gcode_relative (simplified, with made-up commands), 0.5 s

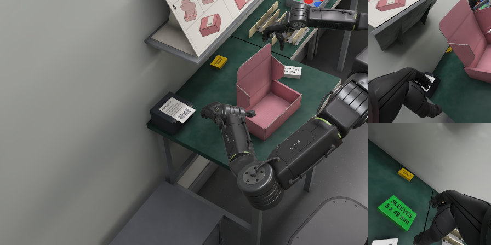R 618 -200 901, 0 0 -100, 100 0 0, 71, tips 13 -2 104, 17 81 105, 4 81 105, -11 81 102, -23 82 89. L 470 290 973, 16 -6 -98, -92 34 -18, 44, tips 13 -11 105, 17 -68 105, 4 -68 105, -11 -68 102, -23 -69 92. Base. Camera -285 1061 2234, 50 -42 -76, -70 -71 -8

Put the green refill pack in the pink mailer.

T1 G91 G1 X5.3 Y49.3 Z-72.6 A0.0 B0.0 C0.5 S71.3
T2 G91 G1 X0.9 Y0.6 Z-0.5
